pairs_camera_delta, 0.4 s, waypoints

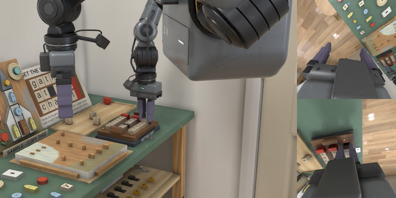R -8 60 1560, 0 95 30, 89 14 -44, 19. L -180 12 1008, 0 95 31, -19 -30 94, 94. Base. Camera 587, 0 -95 -31

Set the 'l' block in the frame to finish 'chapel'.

R: position x=-1 y=+7 z=-1 rotation rx=+0.0 ry=+0.5 rz=+0.1 grip=-19 | base forward=+0 left=+0 turn_left=+0.0
